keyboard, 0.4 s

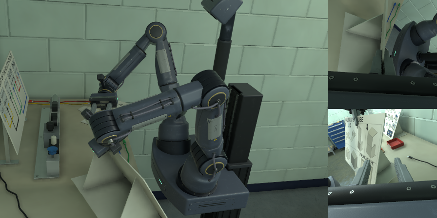R -191 654 1299, -3 19 -98, -98 17 6, 48. L -106 615 995, 1 71 70, 72 -50 49, 3. Base. Camera 1788, 4 42 91, 99 -10 0

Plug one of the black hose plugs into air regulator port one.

R> a41 f41 s89 k7 q3 j1 L> d31 r10 s68 q20 x3
